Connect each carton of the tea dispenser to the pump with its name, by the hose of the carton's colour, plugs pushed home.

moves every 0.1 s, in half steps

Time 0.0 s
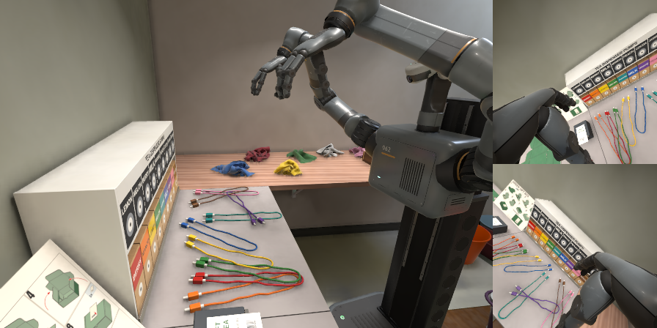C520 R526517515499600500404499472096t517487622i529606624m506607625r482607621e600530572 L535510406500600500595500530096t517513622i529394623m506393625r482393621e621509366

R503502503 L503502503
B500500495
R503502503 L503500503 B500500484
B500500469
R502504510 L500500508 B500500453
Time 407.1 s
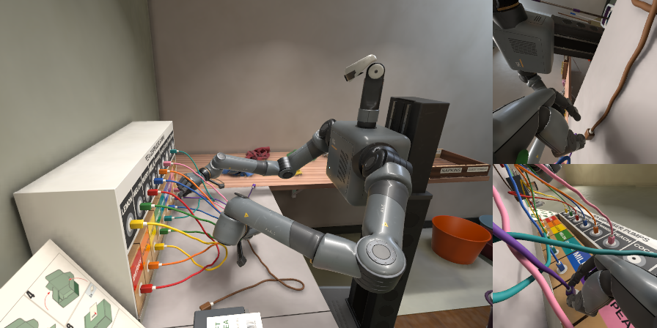C520 R432624502433564462482436425002t515533623i525559625m506545563r486543556e553614561 L505631442479571568414519453013t516474623i525433625m506456574r487460566e570591366

R485504502
R486502503
R487504502t502511497i499490496
Rt502513496i499488495
Rt502515496i499487495
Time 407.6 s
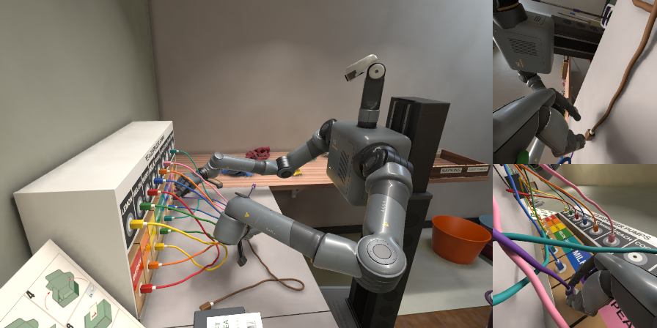C520 R430624502434564461482436425002t515533623i525558625m506545563r486543556e551613560 L505630442479571568414519453013t516474623i525433625m506456574r487460566e570591366

R492506503t503517495i499485495
Rt504518494i499484494
Rt504519494i499483493
hold
Rt504522492i498480491
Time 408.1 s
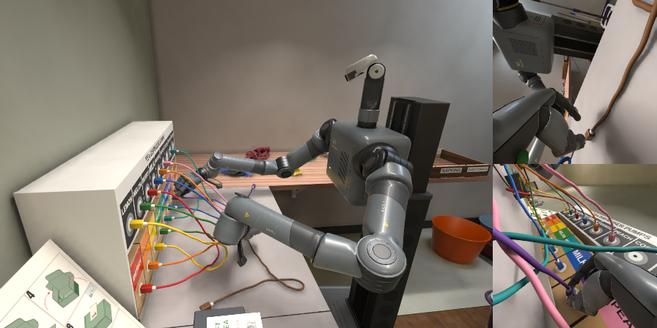C520 R430624502434564461482436425001t514533623i524558625m506545563r486543556e551613560 L505630442479571568414519453013t516474623i525433625m506456574r487460566e570591366

R492504503t505524491i498478490
R489504503t505525490i498478489
R480506504500492500500
R470506505500484500500i498478489
R463506507500482500500
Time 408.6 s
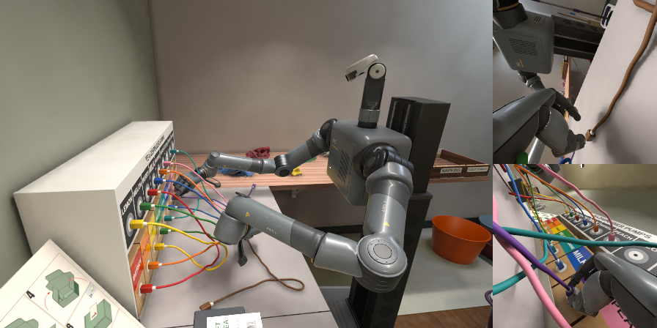C520 R429624502437565457486436424001t514534623i524557624m506545563r486543556e547610558 L506630442479571568414519453013t516474623i525433625m506456574r487460566e570591366

R459508509500484503500
R461510510501486501500 L493508502499500499500
R466508510500490500500
R468508508
R471508508501504501500
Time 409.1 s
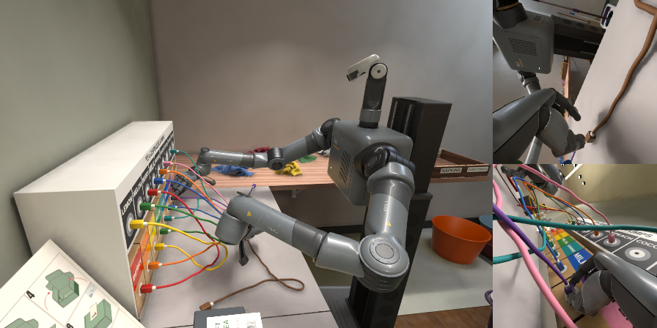C520 R427624502443564449497436423000t516535622i525560625m506545563r486543556e538600553 L506630442479571567414519453013t516474623i525433625m506456574r487460566e570591366

R482508508501518501500
R494508503500528500500
R503506503499528501500 L493506504
R507506501499522501500e535530516
R506504503499514501500
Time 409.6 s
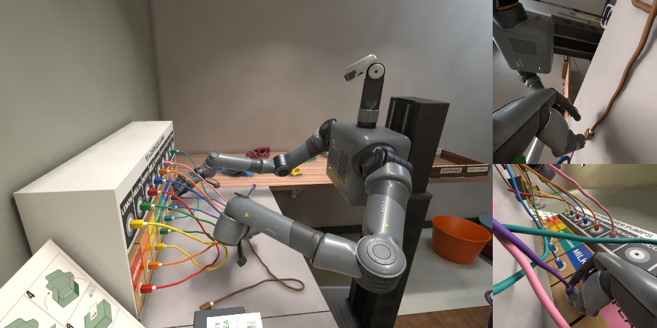C520 R428624502434564461483437424000t512536622i525559625m506545563r486543556e548611559 L505631442479571567414519453013t516474623i525433625m506456574r487460566e570591366

Rt508521493i498477490
hold
Rt509522491i498476489
hold
hold
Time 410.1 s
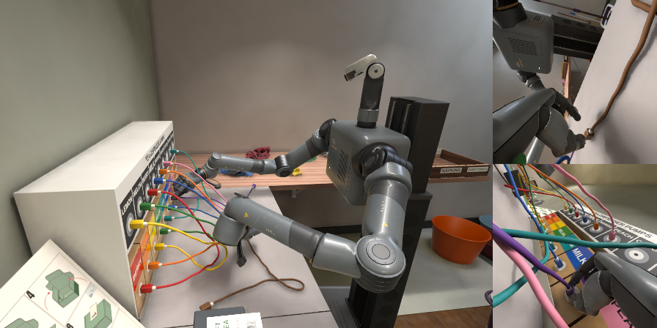C520 R428624502433564462482436425000t512536622i525559625m506545563r486543556e550611560 L505631442479571567414519453013t516474623i525433625m506456574r487460566e570591366

R500502503
hold
Rt510523491
hold
Rt507517495i498483493
Rt502505499i500495499
Rt500499500i500501500
Ri500501500
Rt500498499i500501499
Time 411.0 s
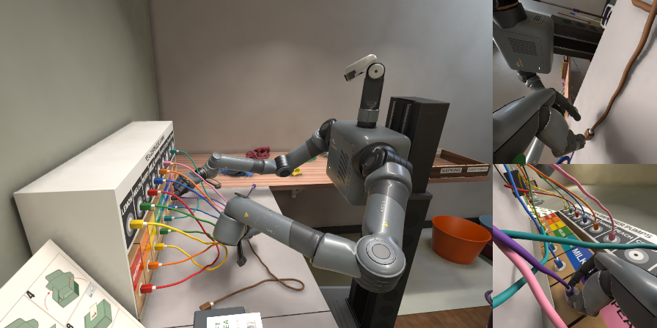C520 R428624502433564462482436425002t512534623i525560625m506545563r486543556e550611560 L505631442479571567414519453013t516474623i525433625m506456574r487460566e570591366

Ri500502500
Rt502494500i501506500m500499502r500499502
R499504504t503494501i500506500m500500506r500499505
Rt504495501m500500506r500499505
Ri500501500m500500506r500499505
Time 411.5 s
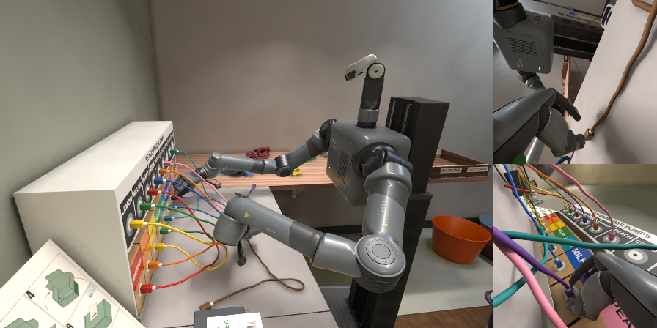C520 R428624502433564462482436425012t514527623i525567625m506544568r487542560e550611560 L505631442479571567414519453013t516474623i525433625m506456574r487460566e570591366

Rm500500505r500499505
Rm500500505r500499505
R502504504t501499501m500500503
R512500508
R523494513497500497500
